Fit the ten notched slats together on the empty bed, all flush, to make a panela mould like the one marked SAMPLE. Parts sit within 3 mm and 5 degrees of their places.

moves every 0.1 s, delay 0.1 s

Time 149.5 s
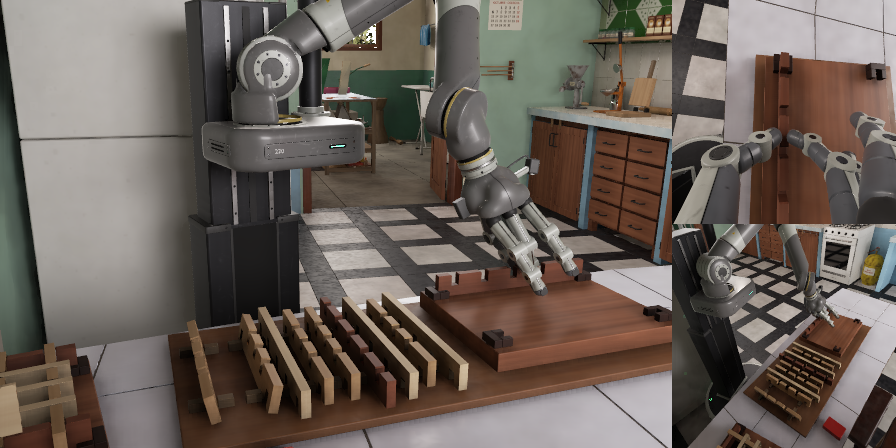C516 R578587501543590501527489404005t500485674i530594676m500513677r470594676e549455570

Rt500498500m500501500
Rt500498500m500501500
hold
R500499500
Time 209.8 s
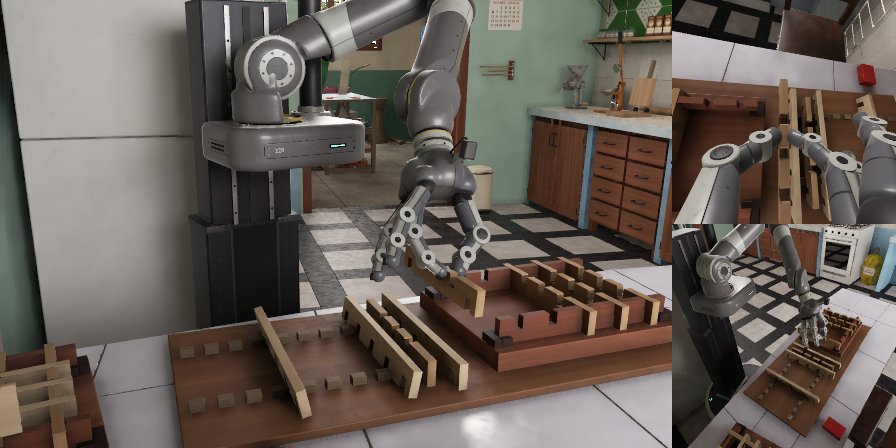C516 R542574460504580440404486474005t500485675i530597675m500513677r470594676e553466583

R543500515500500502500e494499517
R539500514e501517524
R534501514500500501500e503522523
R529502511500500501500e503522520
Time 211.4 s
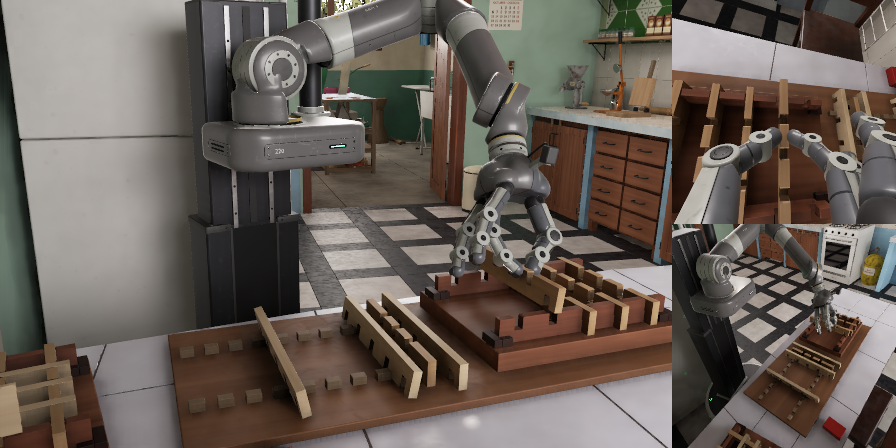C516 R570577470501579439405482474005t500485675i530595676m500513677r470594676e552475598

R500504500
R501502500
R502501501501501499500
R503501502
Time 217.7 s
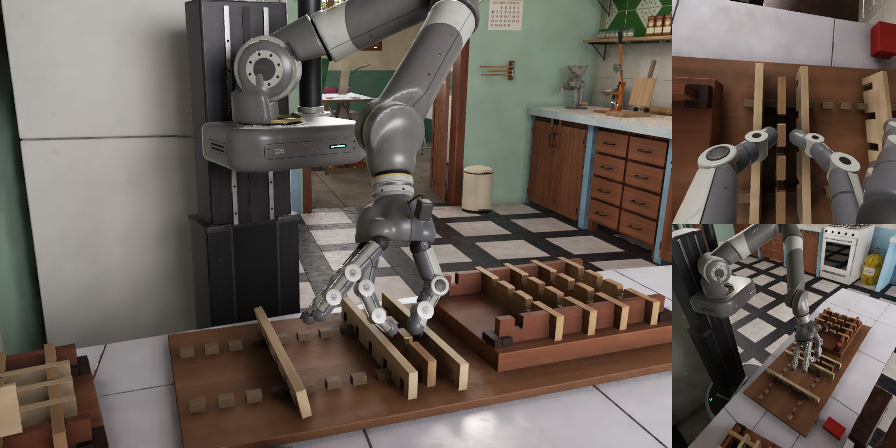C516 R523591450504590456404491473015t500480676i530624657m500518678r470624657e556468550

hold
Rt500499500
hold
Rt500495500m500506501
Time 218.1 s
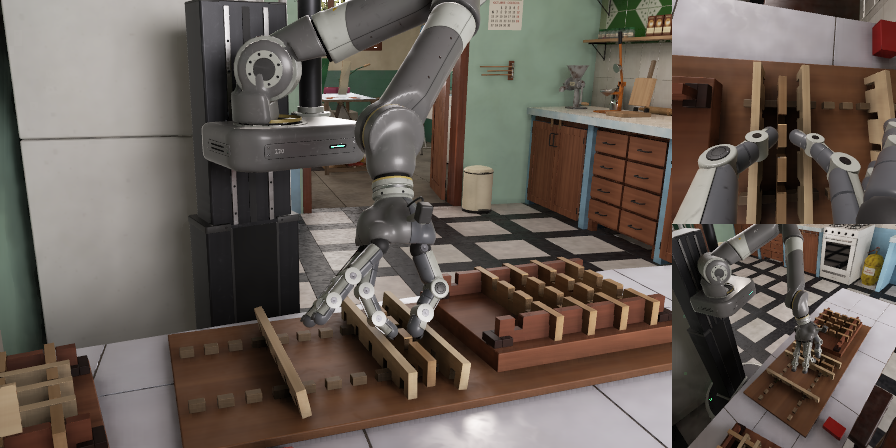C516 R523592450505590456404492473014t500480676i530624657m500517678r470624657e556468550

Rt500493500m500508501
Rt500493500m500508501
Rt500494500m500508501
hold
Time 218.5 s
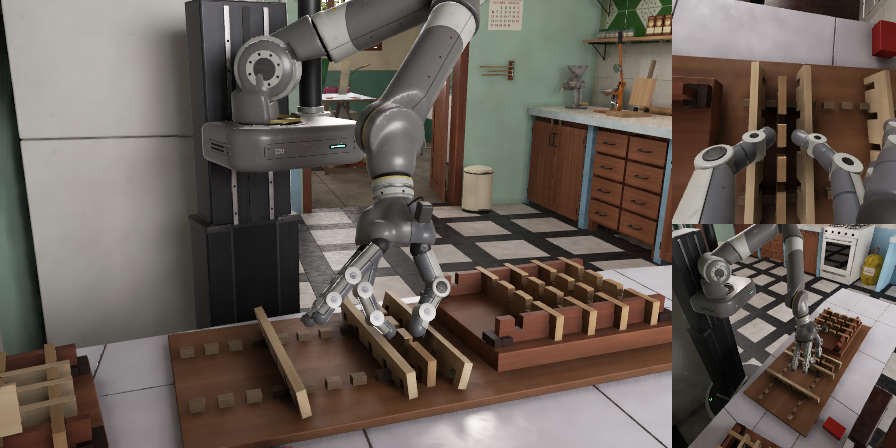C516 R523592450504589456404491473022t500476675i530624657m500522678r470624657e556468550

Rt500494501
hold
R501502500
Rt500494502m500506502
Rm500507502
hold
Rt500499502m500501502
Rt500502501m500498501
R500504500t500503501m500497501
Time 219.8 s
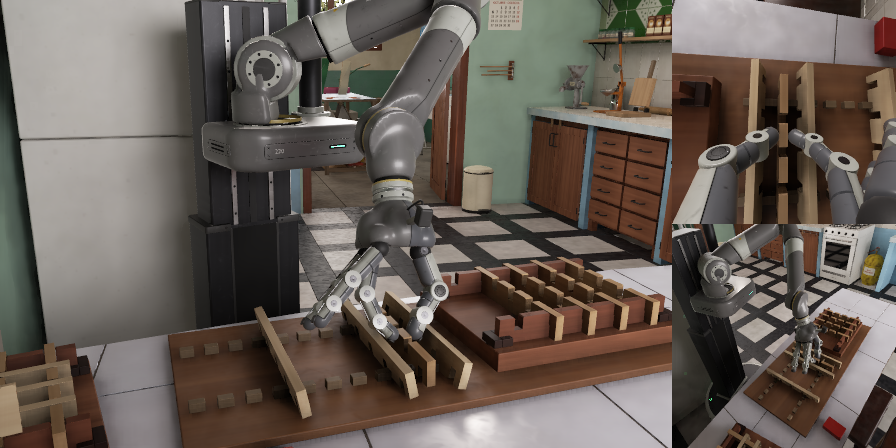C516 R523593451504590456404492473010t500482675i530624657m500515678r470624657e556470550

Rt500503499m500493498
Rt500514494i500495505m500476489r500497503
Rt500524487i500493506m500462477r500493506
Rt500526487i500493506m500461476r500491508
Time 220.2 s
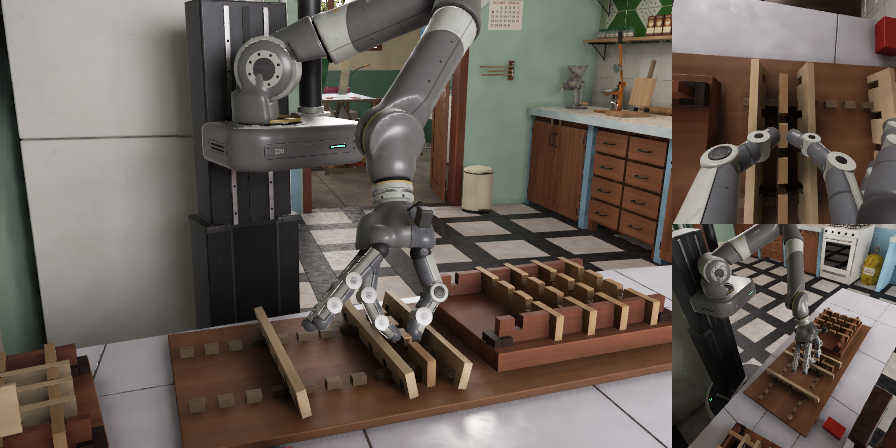C516 R523593451505590456404492473006t500483675i530623659m500513677r470623659e557470549

Rt500521490i500492506m500468482r500492506
R500494500t500516494i500492506m500476488r500491506
R500485500t500512495i500492506m500481491r500491506
R499475500i500492505
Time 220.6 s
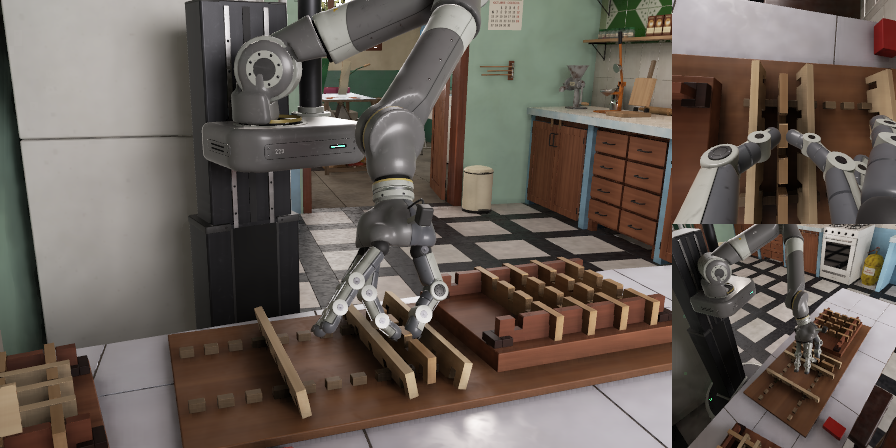C516 R523592450504590456404492473006t500484675i530613666m500512677r470608670e556469550

R501468501t500514494i500492505m500478489r500501499e485469510
R511465505500500501500t500517493i500493504m500474487r500505497e484468520
R522468510500500503500t500520491i500493504m500469484e485472529
R534478515500500504500t500523489m500466480e493488537
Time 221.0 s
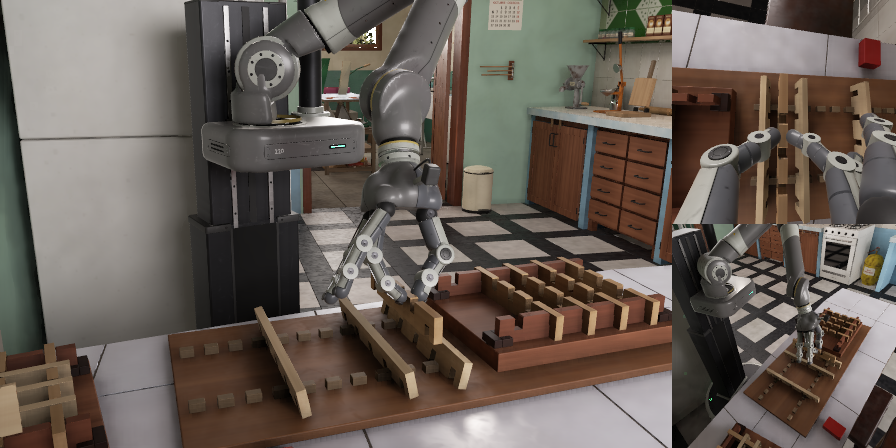C516 R526578452504590456404491473006t500484675i530604672m500513677r470603673e550456555

R542490518500500504500t500525487i500495502m500462477
R543497518499500505500t500528485m500458473
R540500518499500504500i500497501
R534501516500500503500i500496502
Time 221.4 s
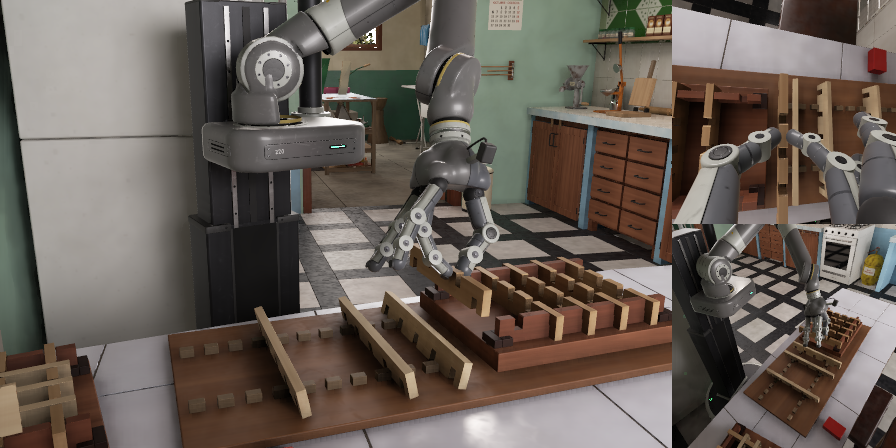C516 R544573460498589455405484473005t500484674i530598675m500512677r470608671e550457572

R529503513500500503500t500527486
R522505509
R516506507
R508504504500500500500
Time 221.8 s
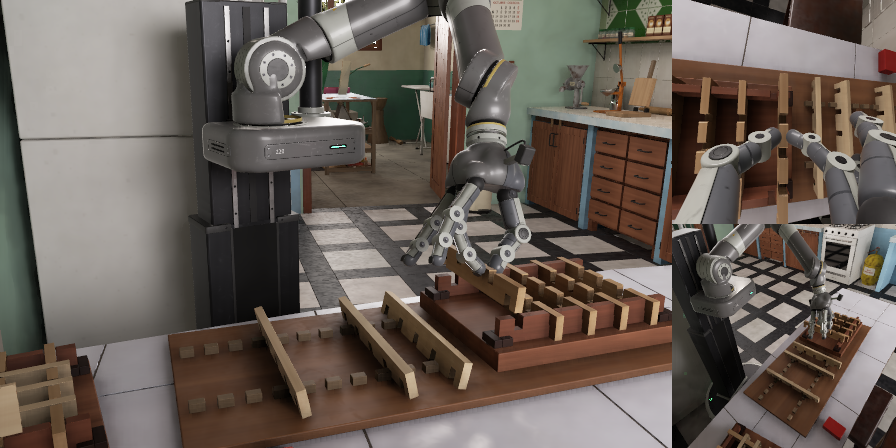C516 R556575465494589454406481474005t500484674i530595677m500512677r470608671e553467584

hold
hold
hold
hold
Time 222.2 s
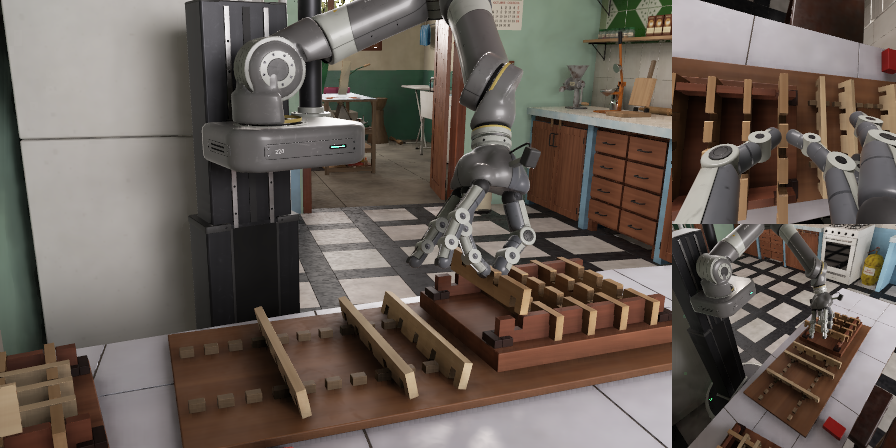C516 R557575466494589454406480474005t500484674i530594677m500512677r470608671e554469585

R500502500
R499505499
R499505499
R500505499
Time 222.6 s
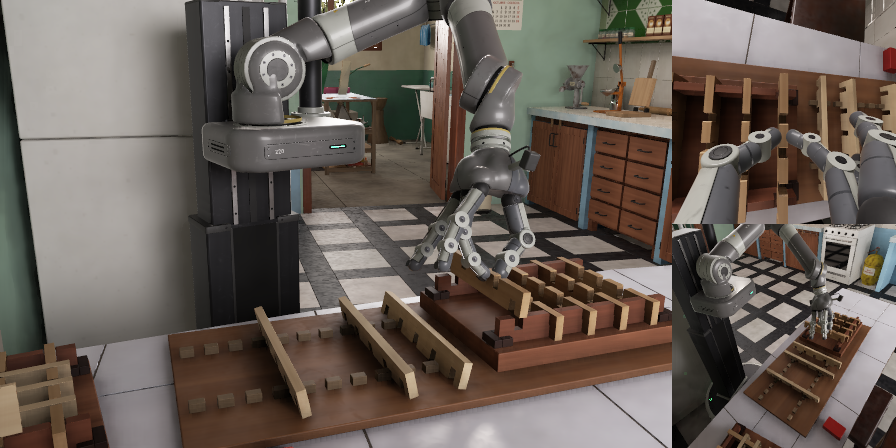C516 R557577466494589454406481474005t500484674i530594677m500512677r470608671e554469584

R500504500
R501502501
R502502501
R503502501
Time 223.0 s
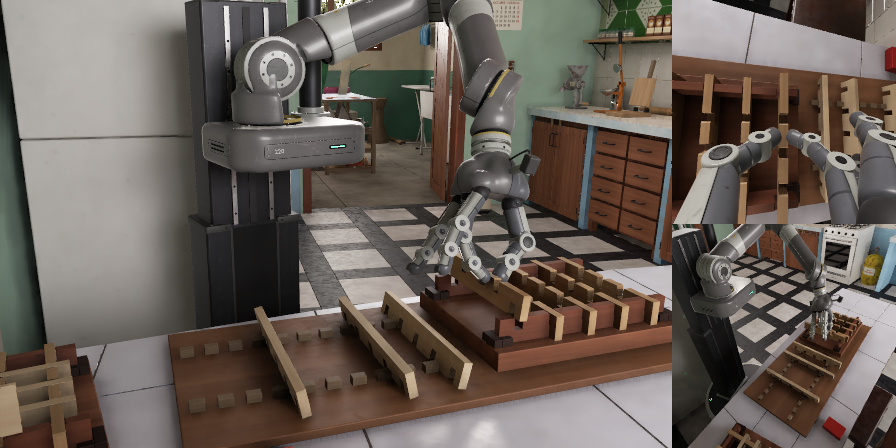C516 R557578466494589454406480474005t500485674i530594677m500513677r470608671e554470584

R502502501501500499500
R499502499501500497500
R496503499502500496500
R495504499502500496500
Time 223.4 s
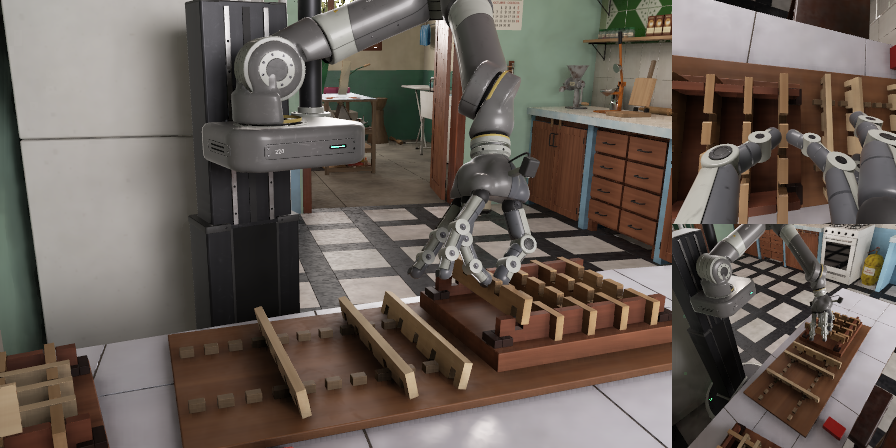C516 R557579466497589455405483473005t500484674i530594677m500513677r470608671e554469583

R496504499501500495500
R498504499501500495500
R499504500501500497500
R500504500
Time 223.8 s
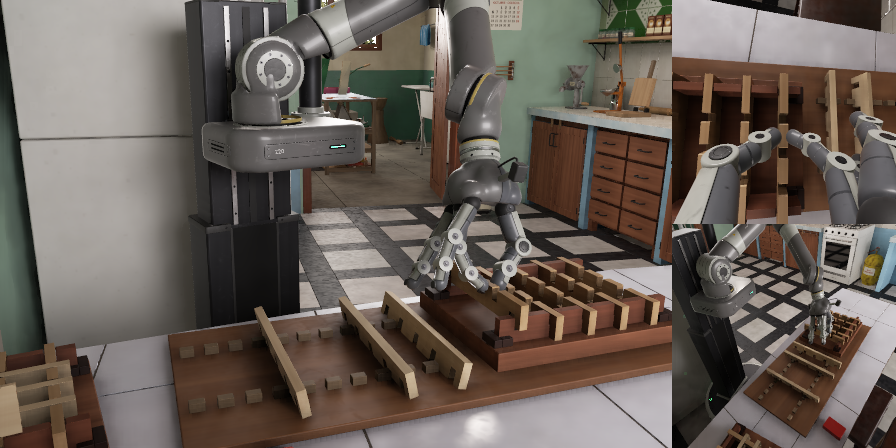C516 R556581465503590457404491473005t500484674i530594677m500512677r470608671e553463577

R500504500
R500502498
R501501497
R501501497
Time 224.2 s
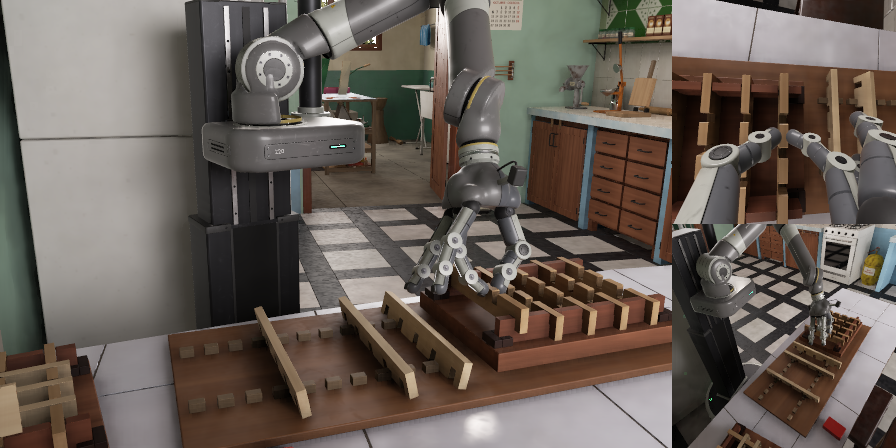C516 R556582465503590457404491473005t500484674i530594677m500513677r470608671e553463576

R500501498
R499502500
R499504501
R499505501
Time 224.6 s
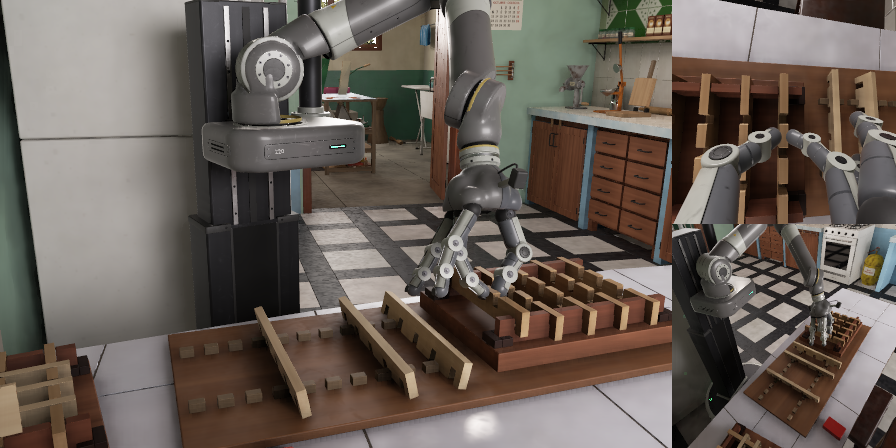C516 R556583465503590457404491473005t500484674i530594677m500513677r470608671e553464575

R500505501
R500505500
R500505500e503505500
R500505500e503505500
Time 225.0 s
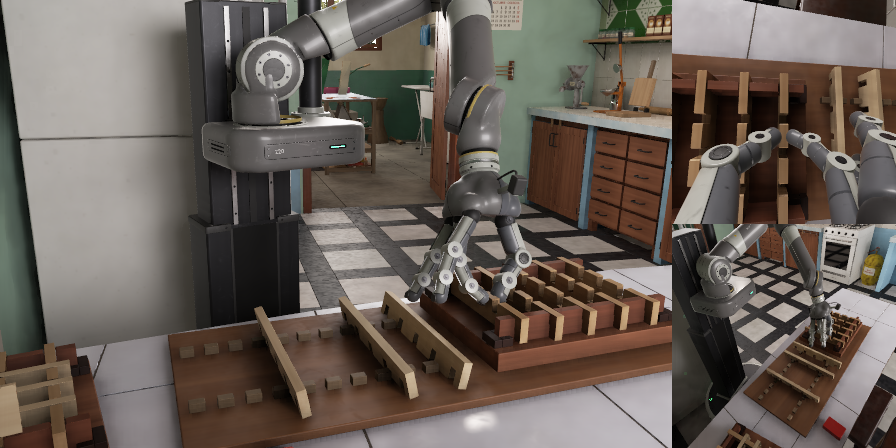C516 R556586465503590457404491473005t500484674i530594677m500513677r470608671e554465575

R500503500e502504500
Re500500499
R499501500
hold
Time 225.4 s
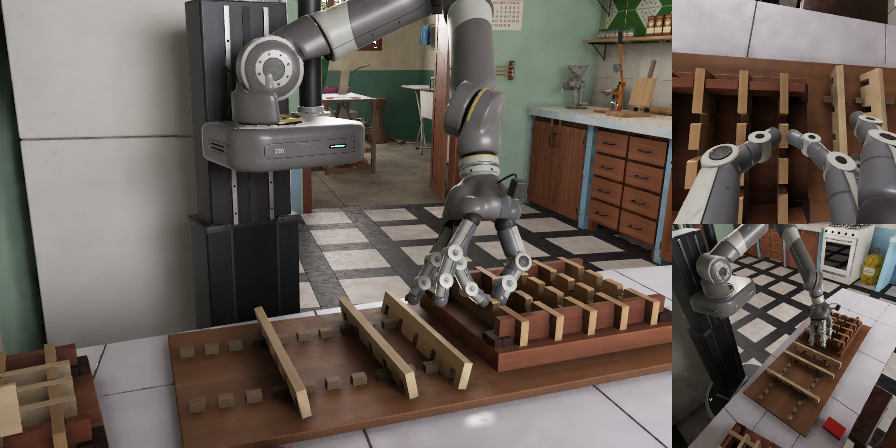C516 R557587465503590457404491473005t500485674i530594677m500513677r470608671e555466575

hold
R500500500
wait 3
Rt500518492m500471485
Rt500504498m500492497
Rt500499500m500501500
Rt500498500m500502500
Rt500498500
hold
R499496499
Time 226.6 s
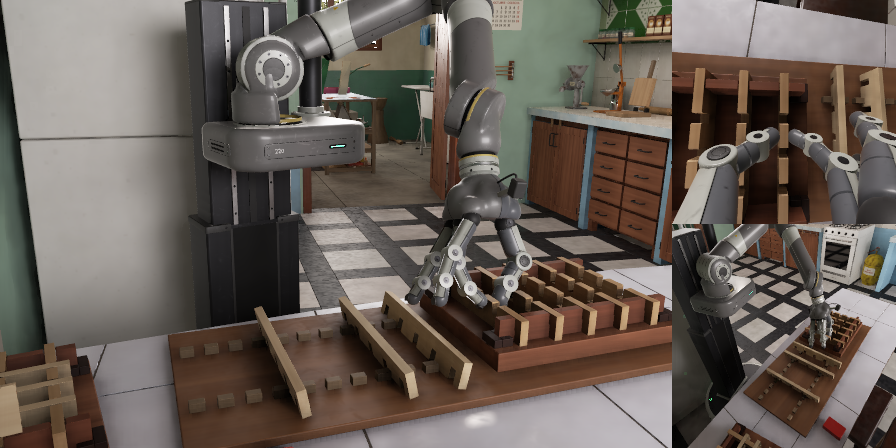C516 R557587465503590457404491473010t500482675i530594677m500515678r470608671e555466574

R497484499
R491475497
R474478491i500507497m500502500r500504497
R459486484i500517491r500508495
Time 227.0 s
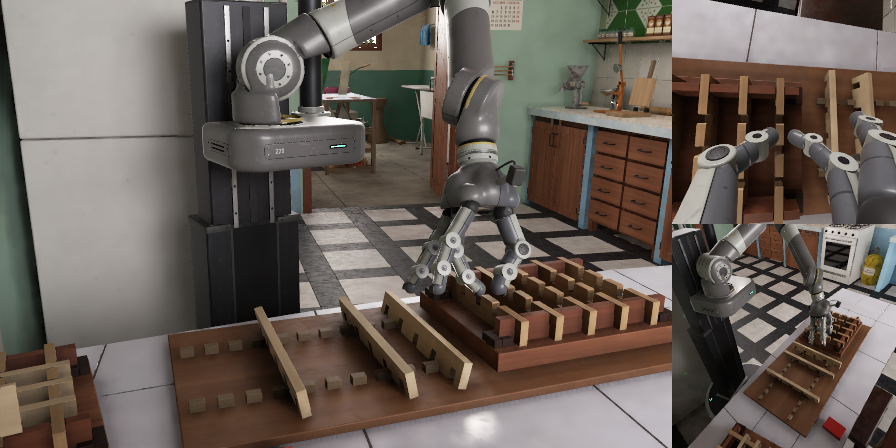C516 R555580464503590457404491473011t500481675i530594677m500515677r470608671e552462575

R453493480500501499500t500499501i500523486m500503501r500506495e491481469
R452497481i500519487r500511491e493487468
R451499482i500512491r500511491e494491466
R451499482499500500500t500499500i500509493r500510492e495495466
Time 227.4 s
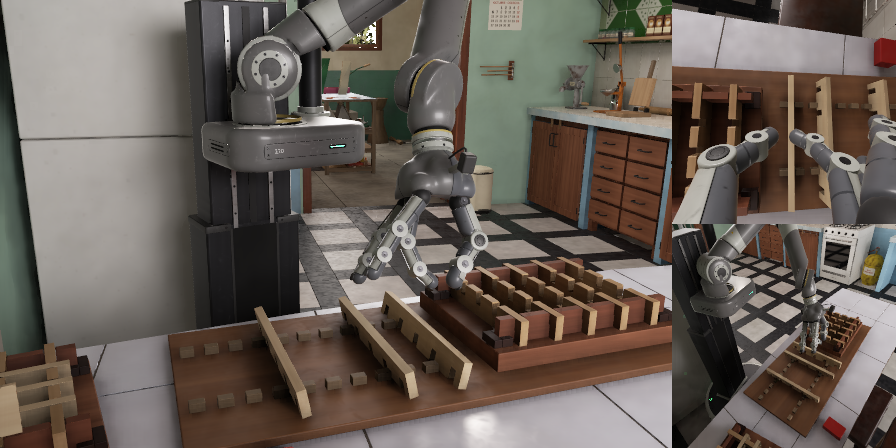C516 R535576456504590457404492474014t500480675i530615665m500518678r470614665e548453562

R451499481e495498466
R451499482e495500464
R451499482i500502498r500501499e493502462
R452498481e491502461
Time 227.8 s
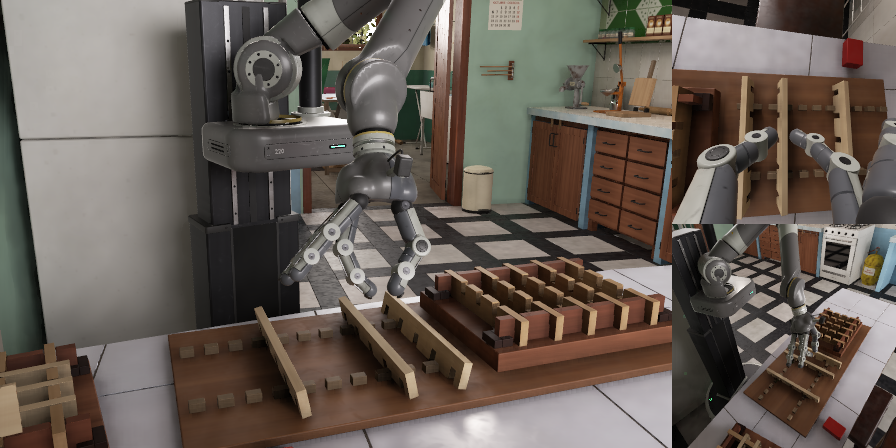C516 R513576448504590456404492474015t500480676i530623658m500518678r470624658e546451546

R453499482
R456499484499500499500
R462501486
R469504488
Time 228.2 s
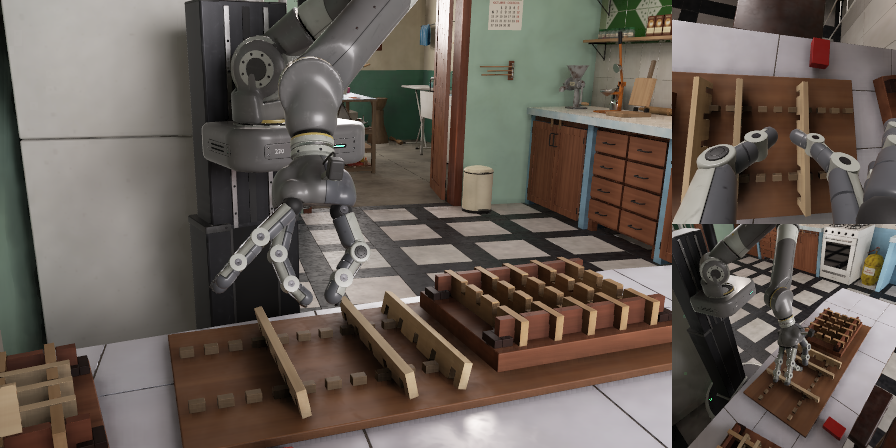C516 R492575440505590456404492473015t500479675i530625657m500518678r470624657e540452529

R478508492
R487509495
R494505498
hold
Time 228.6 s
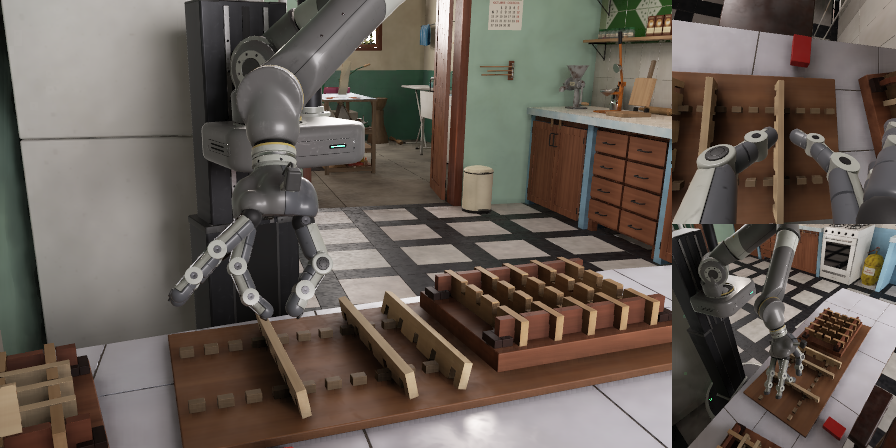C516 R482578436505590456404492473015t500479675i530625657m500518678r470624657e537455518

hold
hold
R501509500
R501518500
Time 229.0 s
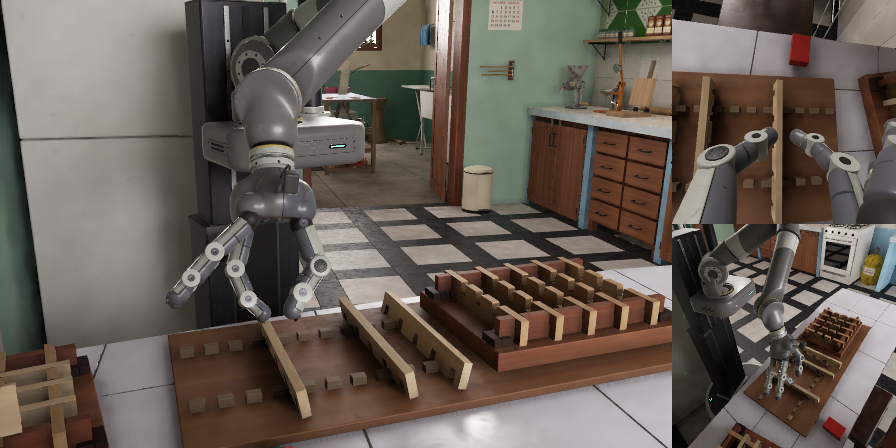C516 R481579436505590456404492474015t500479675i530625657m500518678r470624657e537456517

R501520499
R501519500
R500517500
R500514500
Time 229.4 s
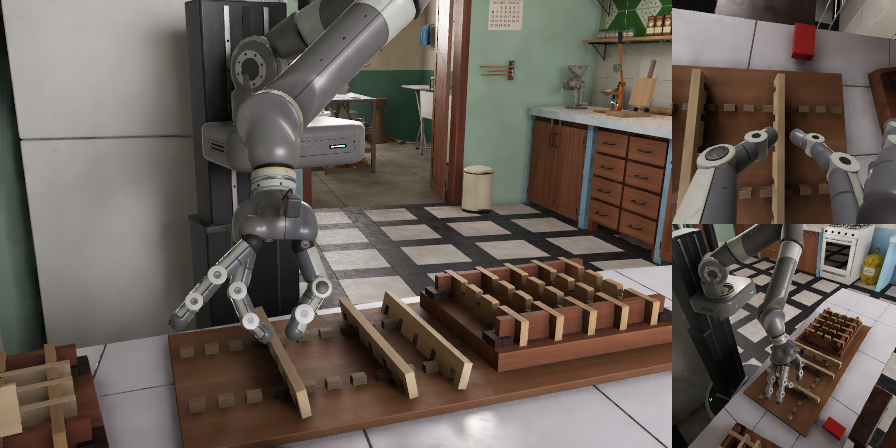C516 R482587436505590456404492474015t500479675i530625657m500518678r470624657e539463513

R501511501
R503507501
R503505501
R502504501
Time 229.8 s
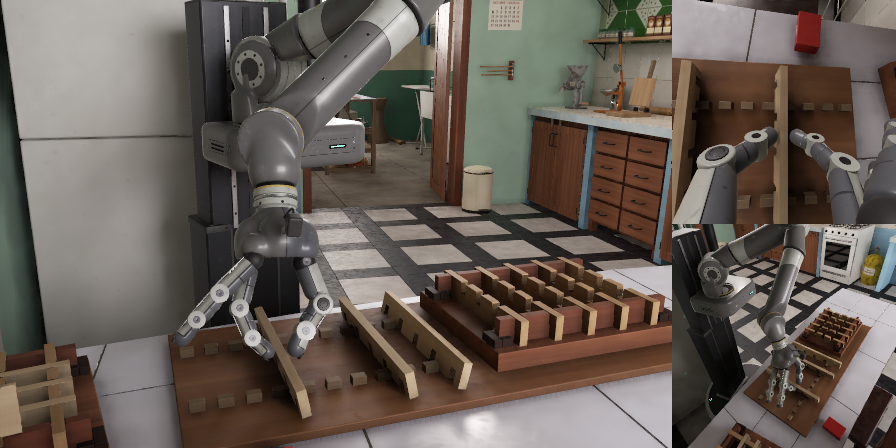C516 R482592436505590456404492474015t500479675i530625657m500518678r470624657e541468512

R501503501
hold
hold
hold
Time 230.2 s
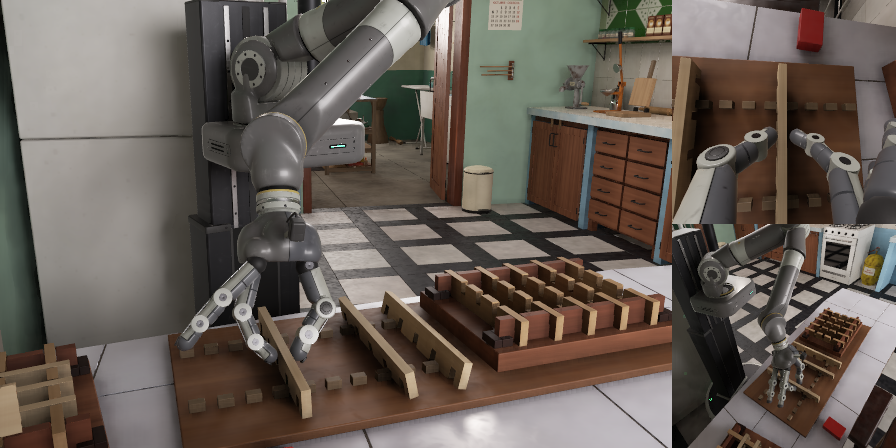C516 R483594436505590456404492474015t500479676i530625657m500518678r470624657e542469512

Rt500504501m500494500
hold
Rt500505500
Rt500501499m500498499
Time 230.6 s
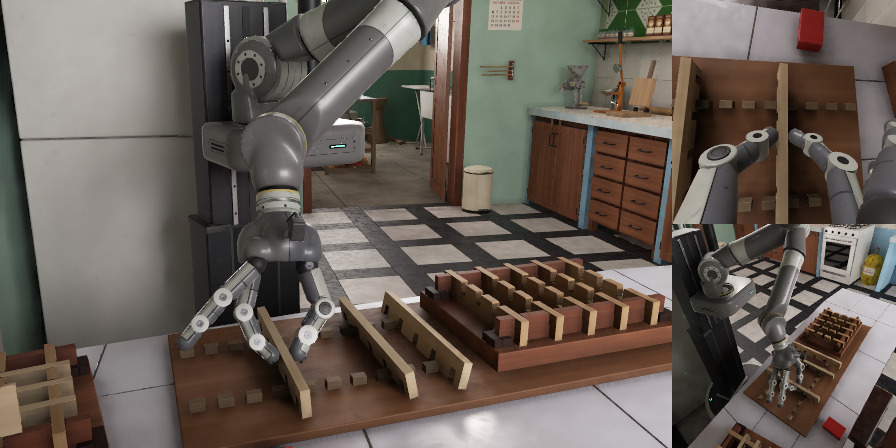C516 R483594437505590456404492474010t500481676i530625657m500515679r470624657e542469512

Rt500511495i500497503m500482492r500497503
Rt500522489i500493506m500466481r500493506
Rt500530484m500456472
Ri500492506r500492506
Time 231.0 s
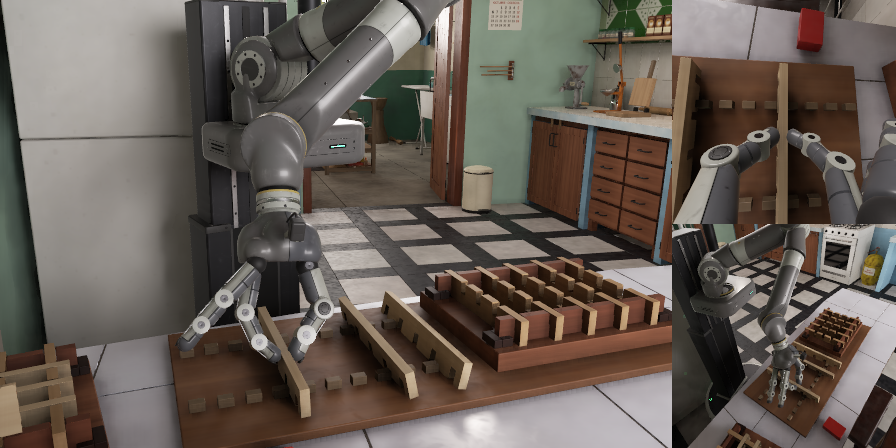C516 R483594436505590456404492474006t500483675i530622659m500512678r470622659e542469512

Ri500492506m500458473r500492506
Ri500492506r500492506
Ri500492505r500492505
Ri500492505r500492505
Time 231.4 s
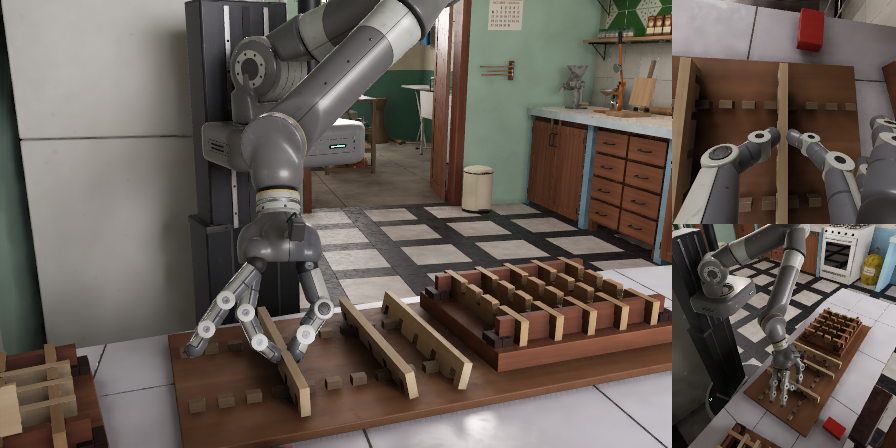C516 R483594436505590456404492474005t500484675i530613667m500512677r470612667e542469512

Ri500492505r500492505
Ri500516488r500516488
Ri500517488r500517488
Ri500516488r500516488
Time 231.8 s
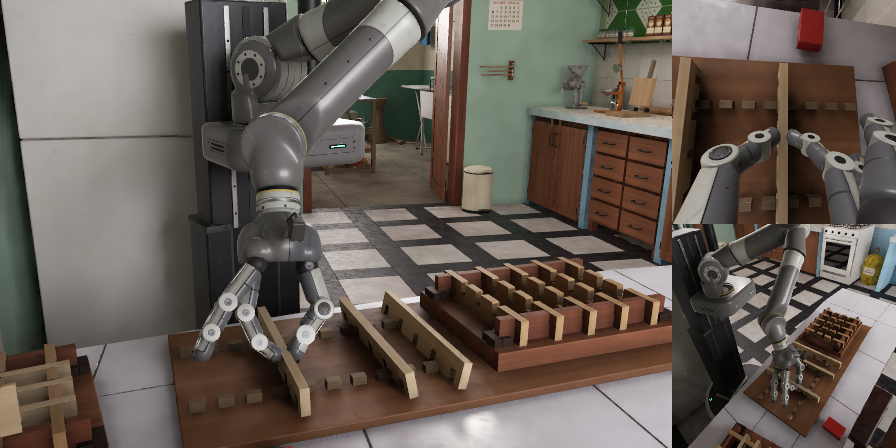C516 R483594436505590456404492474005t500484675i530607670m500512677r470607670e542469512

Ri500509492r500509492
hold
Ri500505495r500506495
hold
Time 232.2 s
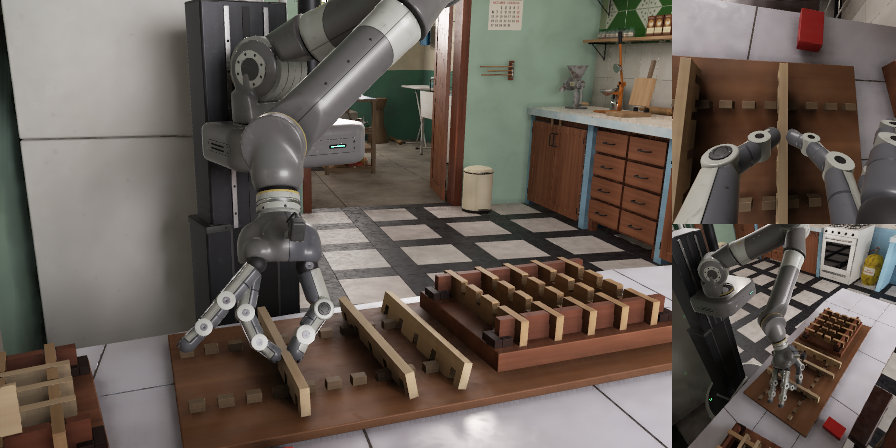C516 R483594436505590456404492474005t500484675i530623659m500512677r470622659e542469512

hold
hold
hold
R500492500
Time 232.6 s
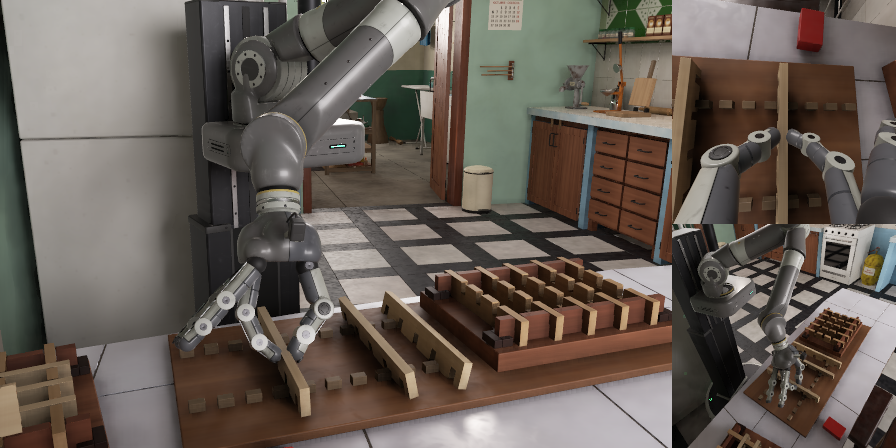C516 R483594436505590456404492474005t500484675i530623658m500512677r470627654e542469512

R500482500
R500471500
R502464502500499501500
R513465507500492501500
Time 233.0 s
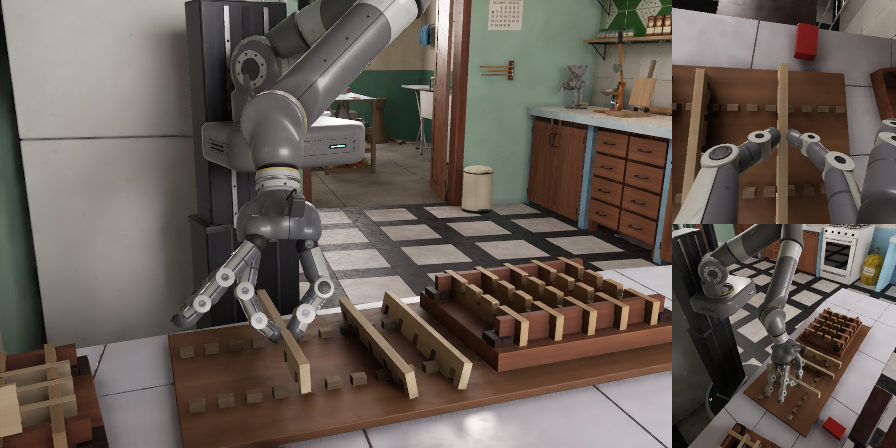C516 R483584437505589456404492474005t500484675i530623658m500512677r470627654e540462515

R526472514499485501500
R534484519499482501500
R539493521499482501500e504489528
R540498521499482501500
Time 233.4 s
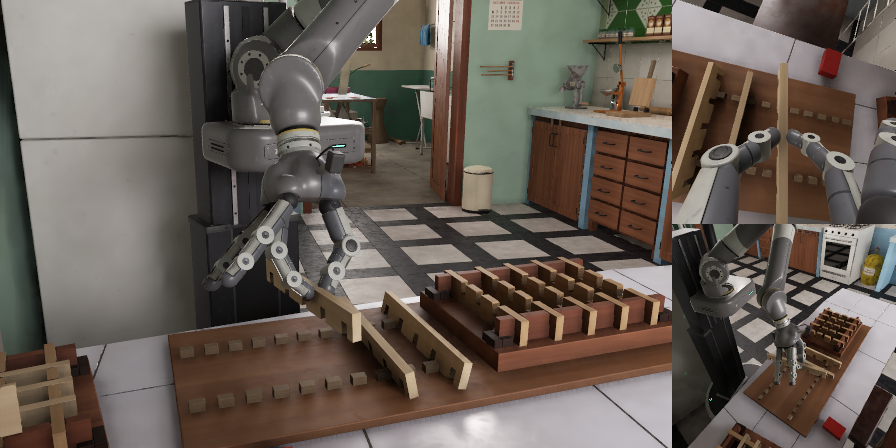C516 R495574444513589456413490453005t500484675i530623658m500512677r470627654e537449527

R540500521500482501500
R539500521500482501500
R539500522499482500500
R540500522499482500500
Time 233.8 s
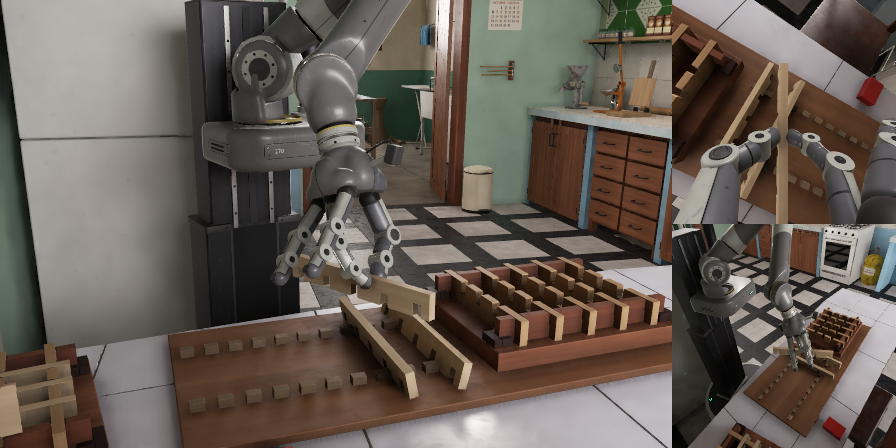C516 R514573453523589460429487430005t500484675i530623658m500512677r470627654e539446539

R540500521500482501500
R540500521500482501500
R540500521499482501500
R540499521499482500500
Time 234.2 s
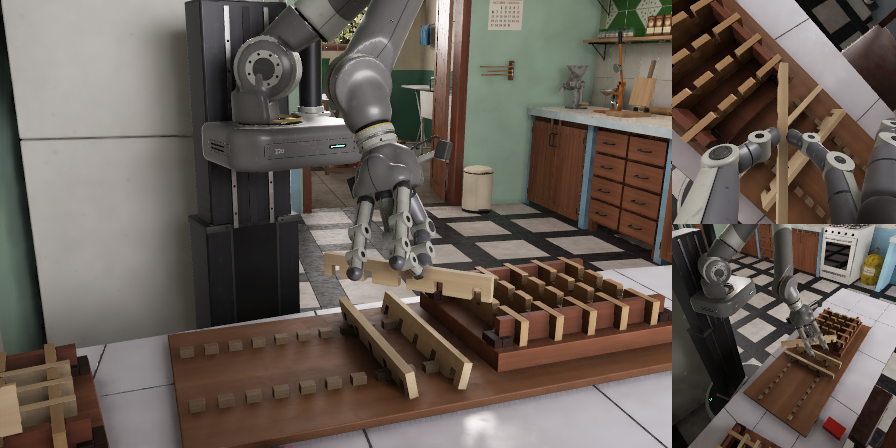C516 R532574463532589467452485414005t500484675i530623658m500512677r470627654e539443549

R540499522500482500500
R540500521500482501500
R540500521499481501500e501500514
R540500522499482501500e501501513
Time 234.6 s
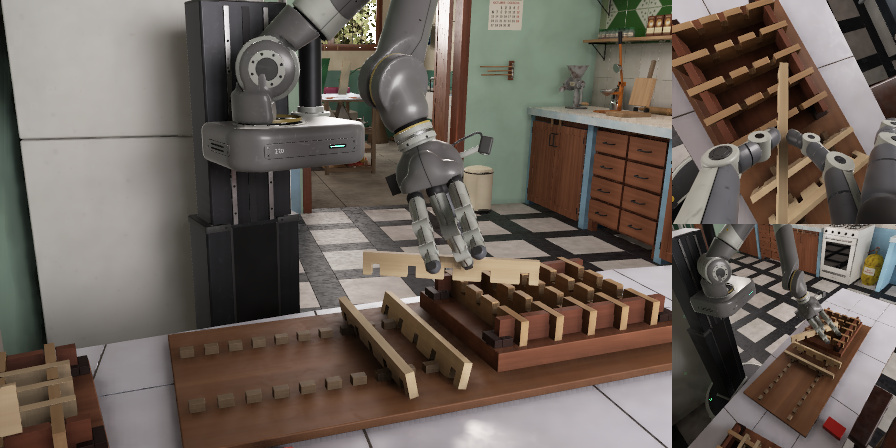C516 R550574473539589476478483404005t500484675i530623658m500512677r470627654e539441556

R540500521499482501500e501500511
R539499520500482500500e501501508
R538500520500483500500
R535501519499484501500
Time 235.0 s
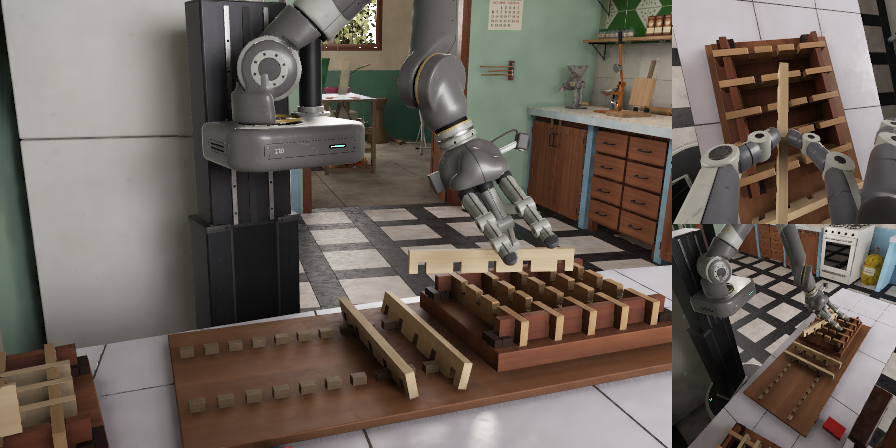C516 R568574482543589486506482402005t500484675i530623658m500512677r470627654e539442562

R531502517499486501500
R524504512500490500500
R517505508500494500500
R508503504500497500500
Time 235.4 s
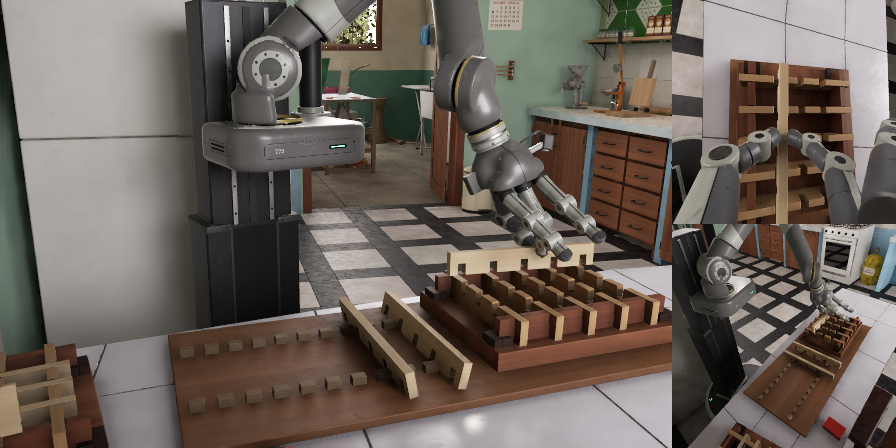C516 R581575489543590493525481405005t500484675i530623658m500512677r470627654e541444564

hold
hold
hold
R500500500
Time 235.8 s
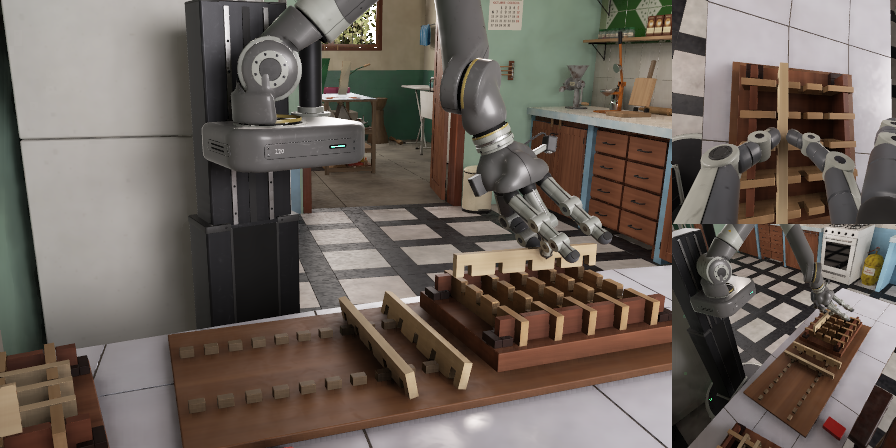C516 R582576490544590494526481405005t500484675i530623658m500512677r470627654e542444564

hold
R500501500500500499500
R500503499499500499500
R500505499498500499500
R501505500
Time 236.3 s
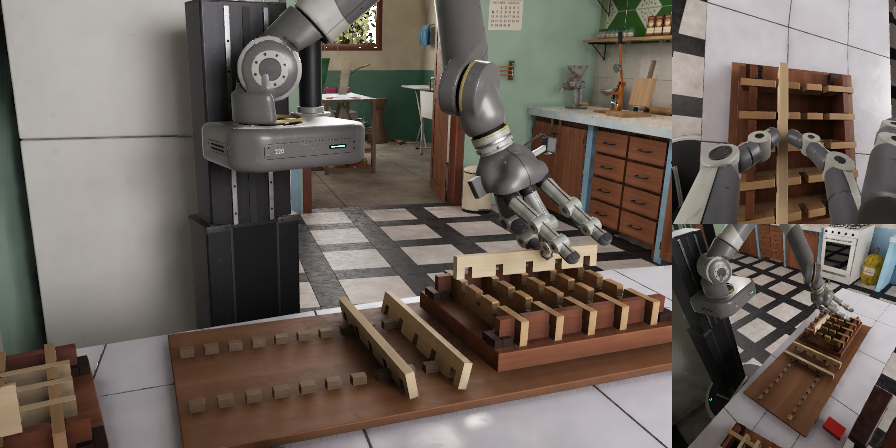C516 R582577490544589494526480406005t500484675i530623658m500512677r470627654e542445564

R500504501
R499502502
R499501503
R499501503
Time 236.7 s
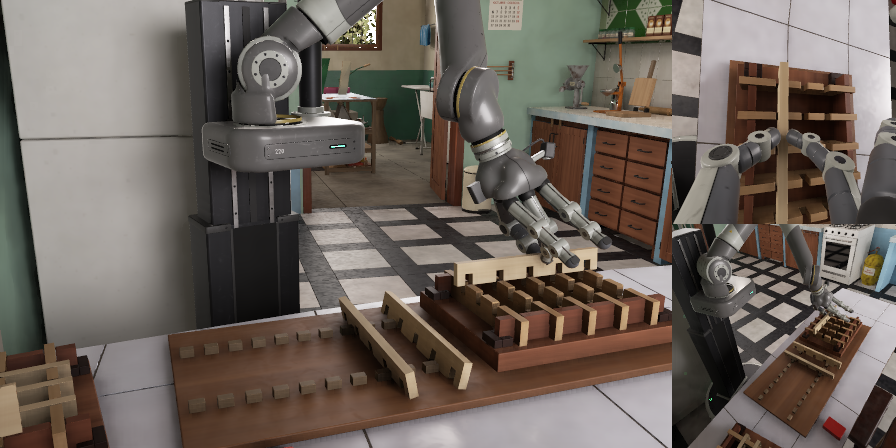C516 R583578490545589493526479406005t500484675i530623658m500512677r470627654e543446564

R499501502501500500500
R500502499503500500500
R501503497504500501500
R501504496504500502500
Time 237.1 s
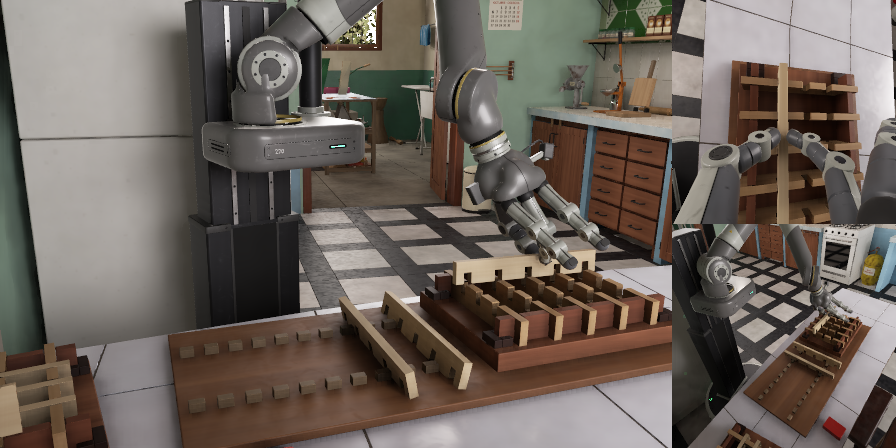C516 R582579491545589494526481405005t500484675i530623658m500512677r470627654e543446563

R501503496504500502500
R501503498504500502500
R499504499503500502500
R500504500
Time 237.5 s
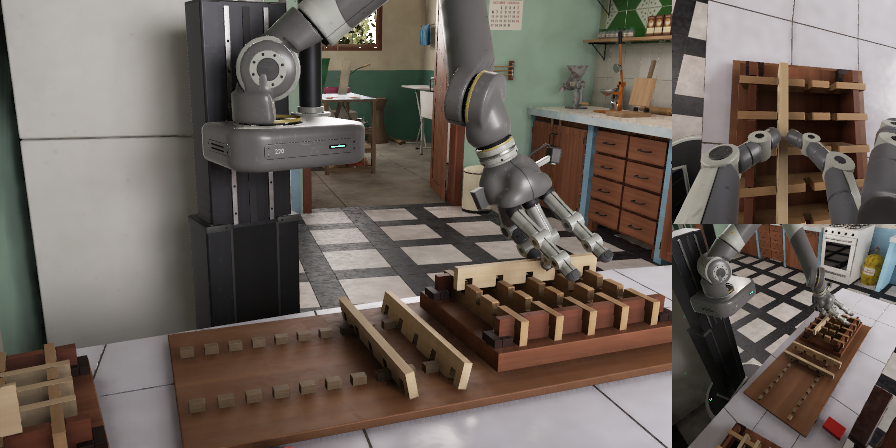C516 R583581490542591500526488404005t500484675i530623658m500512677r470627654e545448559

R501503501
R502502501
R502501500
R502501501
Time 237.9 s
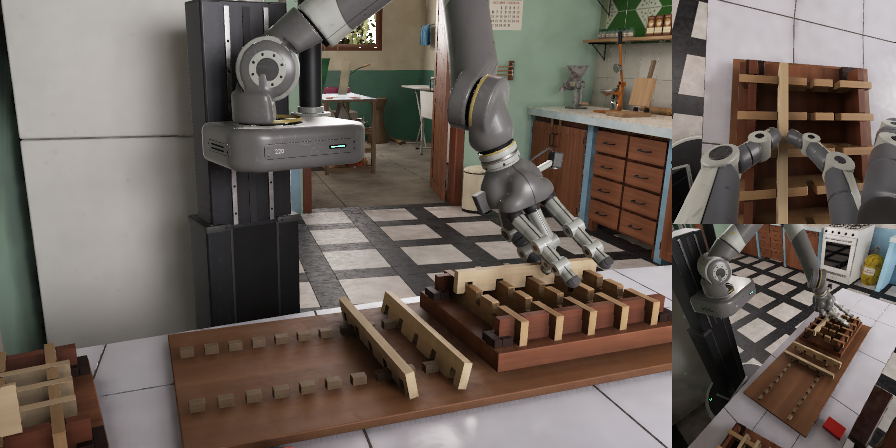C516 R583582490542591501527489404005t500484675i530623658m500512677r470627654e546449558

R502501501
R500501500501500499500
R498502499
R497503499
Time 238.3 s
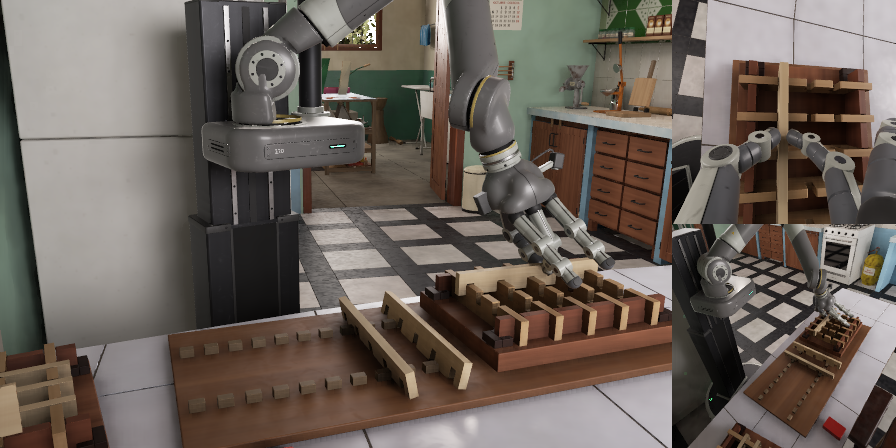C516 R584583490542591501526489404005t500484675i530623658m500512677r470627654e546450558

R498503500500500499500
R500503500
R501504500
R501505500
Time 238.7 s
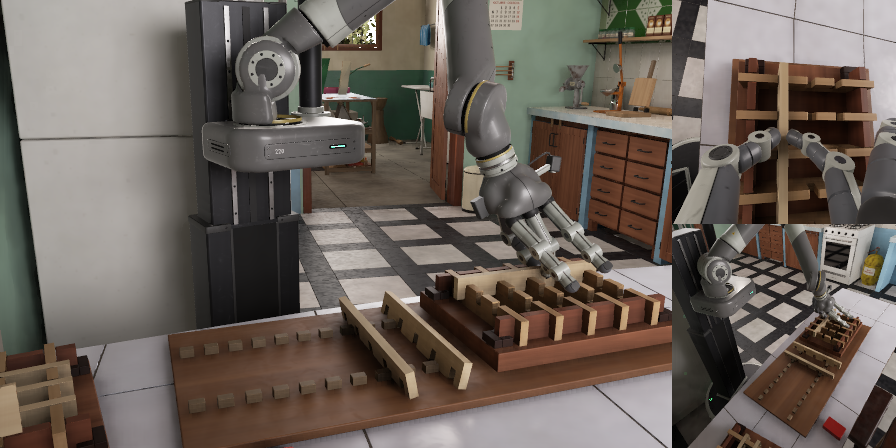C516 R583584490543590502526489404005t500484675i530623658m500512677r470627654e546450557

R500505500
R499505500e504506500
R499504500
R500502500
